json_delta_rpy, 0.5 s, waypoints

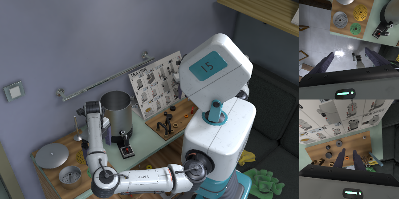R 413 -499 112, -1 1 -100, -67 -74 0, 32. L 478 240 291, 0 0 -100, 0 -100 0, 128. Base. Camera -160 923 1384, 37 -66 -65, -86 -51 1

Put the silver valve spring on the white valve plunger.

{"right": {"position": {"x": -2.3, "y": -96.3, "z": -60.9}, "rotation": {"roll": -0.4, "pitch": -0.4, "yaw": -0.9}}}
